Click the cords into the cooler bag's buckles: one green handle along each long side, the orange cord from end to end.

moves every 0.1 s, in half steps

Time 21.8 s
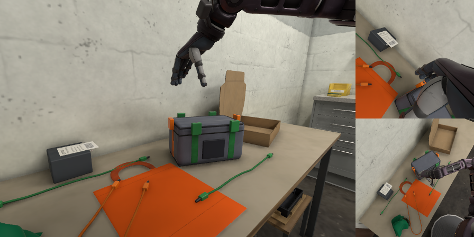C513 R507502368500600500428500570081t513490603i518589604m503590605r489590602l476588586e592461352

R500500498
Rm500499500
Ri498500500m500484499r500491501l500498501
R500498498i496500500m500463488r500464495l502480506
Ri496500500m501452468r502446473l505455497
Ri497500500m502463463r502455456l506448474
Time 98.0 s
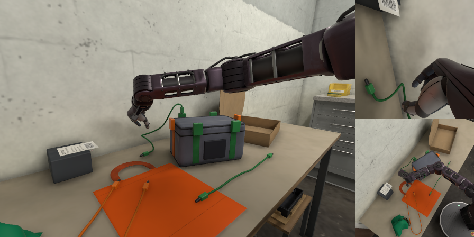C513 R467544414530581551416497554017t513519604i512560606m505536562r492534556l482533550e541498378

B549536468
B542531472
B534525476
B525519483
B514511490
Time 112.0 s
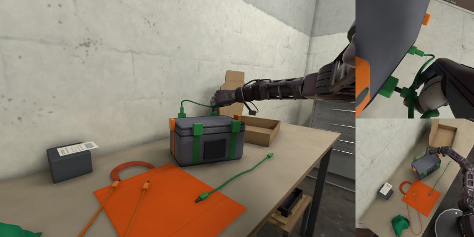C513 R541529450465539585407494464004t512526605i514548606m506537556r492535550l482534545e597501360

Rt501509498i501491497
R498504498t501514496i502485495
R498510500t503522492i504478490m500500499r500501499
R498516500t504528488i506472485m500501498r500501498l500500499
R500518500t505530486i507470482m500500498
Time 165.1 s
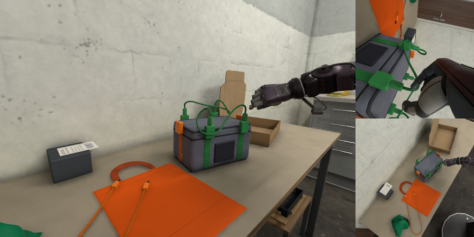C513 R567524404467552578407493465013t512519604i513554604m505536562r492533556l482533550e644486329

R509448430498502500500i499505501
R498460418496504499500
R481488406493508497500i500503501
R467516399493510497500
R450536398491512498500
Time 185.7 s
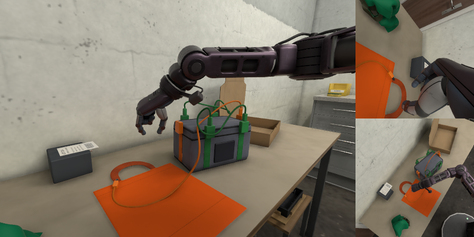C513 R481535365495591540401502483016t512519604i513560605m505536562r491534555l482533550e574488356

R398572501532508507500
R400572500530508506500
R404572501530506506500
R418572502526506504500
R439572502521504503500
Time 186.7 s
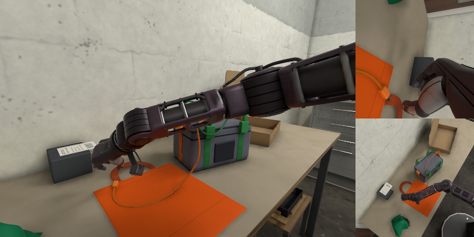C513 R455561365494577563401500490016t512519604i513560605m505536562r491534555l482533550e544506341

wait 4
R504498499
R504498501
hold
hold
hold
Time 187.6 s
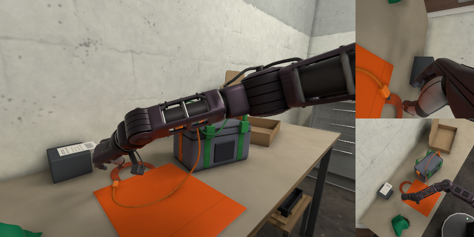C513 R455561366494577563401500490016t512519604i513560605m505536562r491534555l482533550e545506342

R502516502502498502500e498500498
R503538503e498510492
R503554505502496500500e493526485
R503558505500496500500e492532481
R503548503
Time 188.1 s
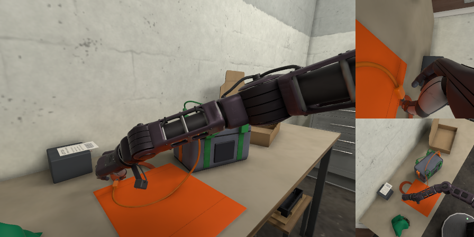C513 R455570367492577564401500488016t512519604i513560605m505536562r491534555l482533550e543510339

R502534500
R502518498
R502506498
hold
Rt500505500i500495500
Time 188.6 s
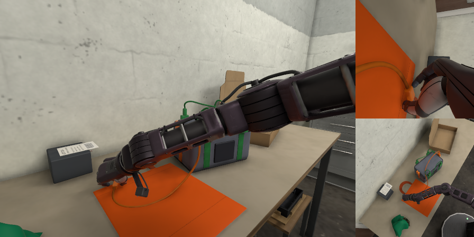C513 R455575368492577564401500487016t512519604i513560605m505536562r491534555l482533550e542512337

hold
Rt500505500
Rt500504500i500495500
Rt500504500i500495500
Rt500504500
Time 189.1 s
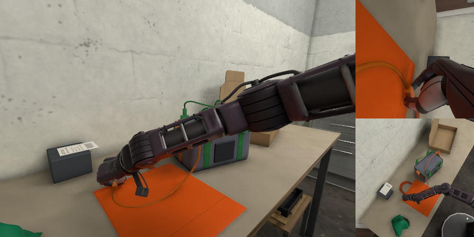C513 R455575368492577564401500487005t513526604i513552605m505536562r491534555l482533550e542512337

Rt500504500i501495500
Rt500501500i500497500
Rt501504498i501495498m500500499
Rt501509497i501491496m500500498r500500498l500500498
Rt501512496i502489496m500500497l501500498
Rr500500497
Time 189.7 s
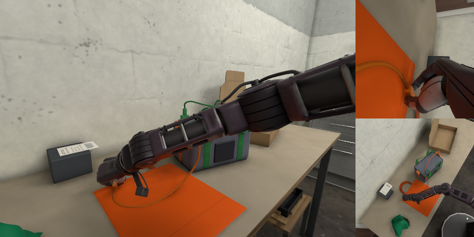C513 R455575368492577564401500487003t513527604i513550605m505536561r491534554l482533549e542512337

Rm500500497l501501498
Rm500500497r500500498
Rr500500498l500500498
hold
R502488498m500500497r500500498l500500498
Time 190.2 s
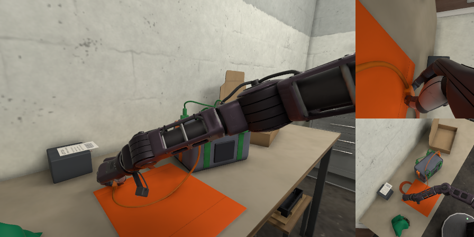C513 R455575368492577564401500487003t513528604i513550605m505536557r492534551l482533546e542512337

R502474498498502502500
R504448501491506506500r500500498l500501498
R510420506480512511500m500501498r500501498
R515398513469518515500
R520392516461524519500
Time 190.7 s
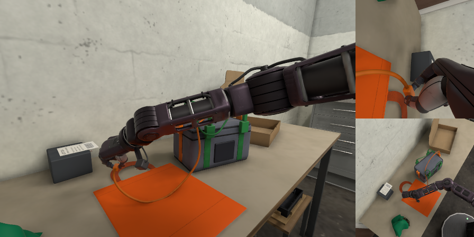C513 R457558369491585552400491497003t513528604i513550605m506537554r492534548l482534544e548506343

R520390518456528522500
R521390520454528523500t502511497m500500499r500501499l500501499e544450531
R521388520452528523500
R523390519452528523500
R525392521452528525500
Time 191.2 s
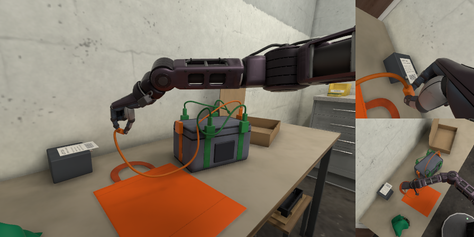C513 R461535373483596522405478524003t513528604i513550605m506537553r492535547l482535543e558495351

R530402526452528525500
R543420535454528525500
R558444548452530523500
R573466561452530523500
R581482570452528523500
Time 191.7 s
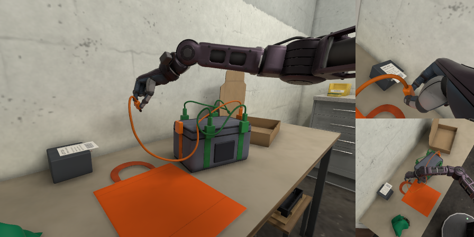C513 R474517384463592486422478558003t513528604i513550605m506537553r492535547l482535543e570491355

R586488571454528525500
R586492571454528525500
R588494570454528523500
R586498571454528523500
R578508562458526522500
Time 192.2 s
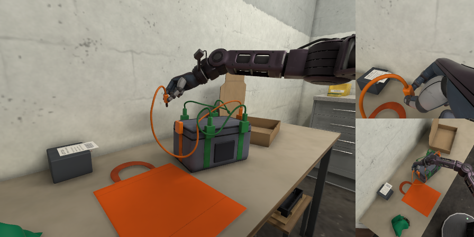C513 R494516402441573465442492581003t513528604i513550605m506537553r492535547l482535543e585491356

R562520549467520518500
R540528532478514511500
R520530516489508505500
R507524503
hold
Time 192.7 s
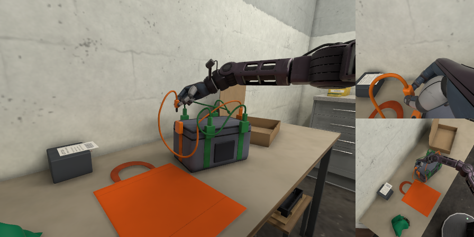C513 R501522408433563461449500586003t513528604i513550605m506537553r492535547l482535543e588493356

R502502498500500500500
hold
hold
hold
R499498496
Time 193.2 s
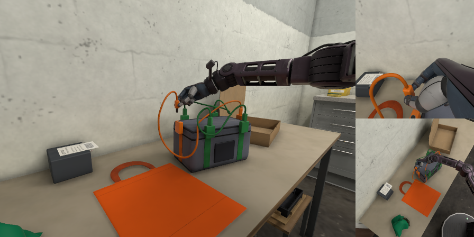C513 R501522408433563461449500586003t513528604i513550605m506537553r492535547l482535543e588493356

R497498495
R497498495
R497498495
hold
hold
hold
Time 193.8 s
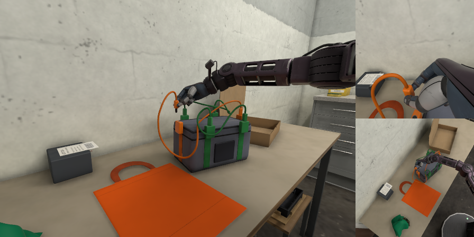C513 R501522407433563461449500586003t513528604i513550605m506537553r492535547l482535543e588493356

R511502487494500501500
R520508479490500502500
R518516481490500502500
R508522492
R501524496e494506501
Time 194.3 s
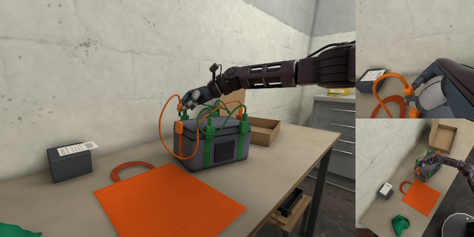C513 R504525405433560457449504586003t513528604i513550605m506537553r492535547l482535543e592493356

R499522496e494504501
R499516496e498502498
R500514498
R500512498
R500512498
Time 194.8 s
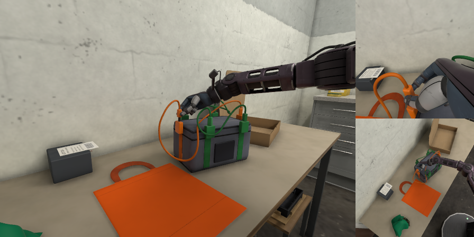C513 R503529405433560457449504586003t513528604i513550605m506537553r492535547l482535543e591494355

hold
hold
hold
hold
hold
R499508496t501514495i502486494r500501499
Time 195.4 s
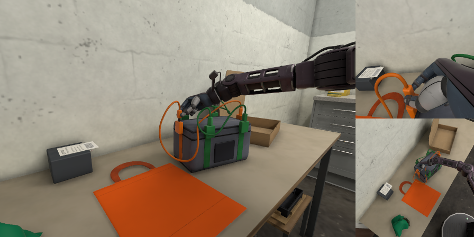C513 R503530405433560457449504586003t513528604i513550605m506537553r492535547l482535543e591494355

R499514496i502485494
R497518497t501516494i502484494
R497518497t500512496i502489496
Rt500504499i501496499
Rt500499500i500501500
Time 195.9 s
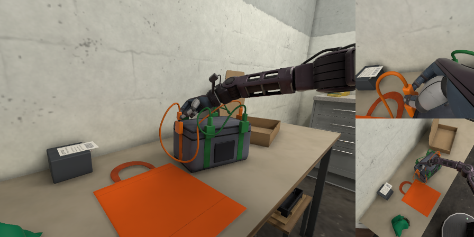C513 R503532405432560458449503586003t514528604i513550605m506537553r492536547l482535543e590495355

Rt499496500i499503500
Rt499494500i499504500
Rt499491500i500508500m500499504r500499501l501498502
Rt499494500i500507500r500498505l500499502
Rm500499507r500499504l500498505
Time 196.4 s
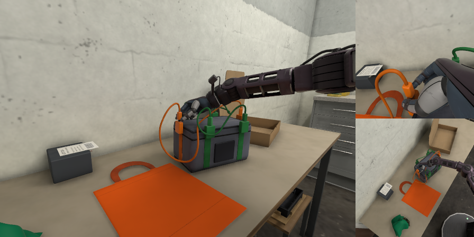C513 R503533405433560457449504586015t513520604i513558605m506536555r492535548l482534544e590496355

Rm500500505r500500505l500499503
Rm500500505r500499504l501498503
Rr500499504l501499502
R500490498
R502480498l500500501
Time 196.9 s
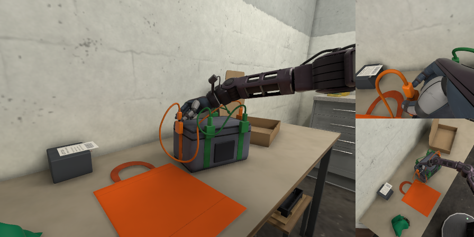C513 R503533405433560457449504586017t513519604i513560605m506536562r492534555l482532549e590495355

R503466495
R504456491l500500501
R509458488
R513472483l500501501
R513490483
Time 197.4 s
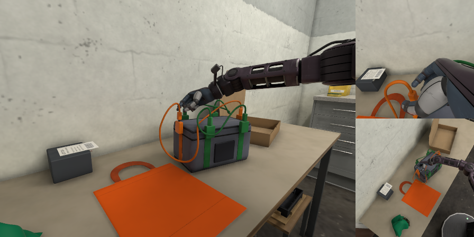C513 R505525403433561458449504586017t513519604i513560605m506536562r492534555l482532550e595491355

R509504486
R504518491
R501526494m500500501
R499536494i499499500
R497544495
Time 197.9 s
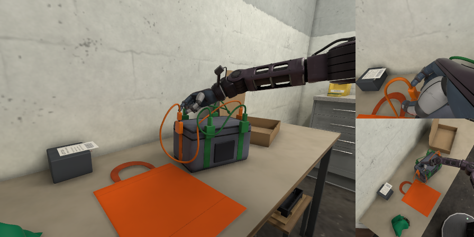C513 R506526402431560459450502586017t513519604i515561605m506536562r492534555l482533550e596490355

R492544494
R492536494
R492534492
R490530492i496498500
R494510493i495498500
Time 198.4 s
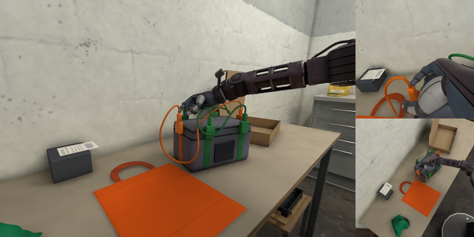C513 R506528402430559459450500587017t513519604i516560605m506536563r492534555l482533550e596492355

R497490495
R499488494i495497500
Ri496497500
hold
R499496496i498496500
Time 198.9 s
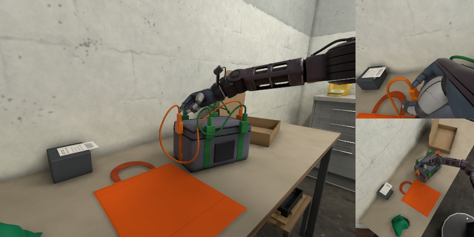C513 R506526402432560458449504586017t513519604i512561606m506536563r492534555l482533550e597490355

hold
hold
R506492501i499496499
R515480505
R530460514i499496498
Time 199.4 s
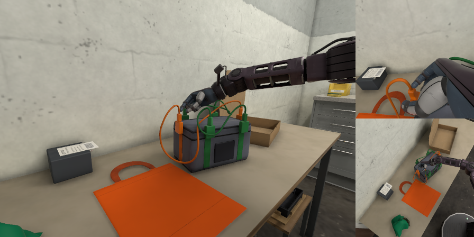C513 R507525402433560457449504586016t513519604i512558606m506536563r492534555l482533550e597489355

R537442520i500500499
R531424518i500502500
R514414507
R485412489
R466420475
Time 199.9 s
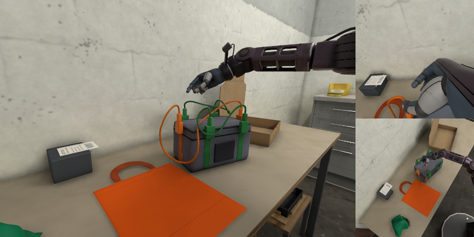C513 R513510406433560457449504586016t513519604i512559605m506536563r492534555l482533550e600485355

R459438472
R468458476i500501500
R483480487
hold
hold
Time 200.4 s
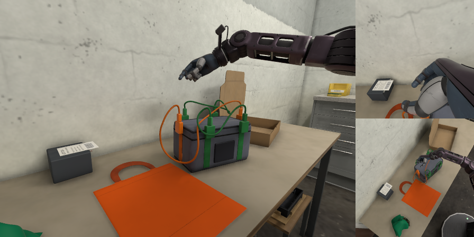C513 R506498401433560457449504586017t513519604i512560605m506536563r492534555l482533550e597485355

hold
hold
hold
hold
R500500498
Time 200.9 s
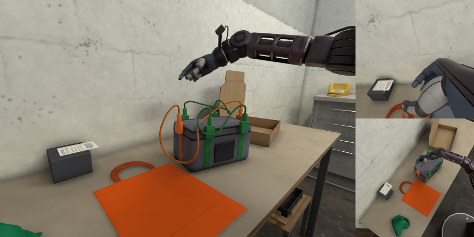C513 R506499401433560457449504586017t513519604i512560605m506536563r492534555l482533550e597485355

hold
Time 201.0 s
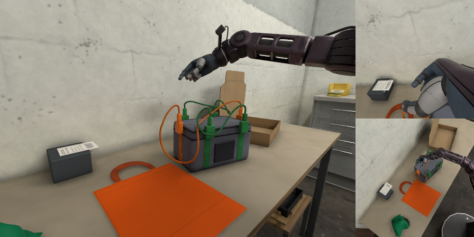C513 R506499401433560457449504586017t513519604i512560605m506536563r492534555l482533550e597485355

hold
hold
hold
hold
hold
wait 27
done
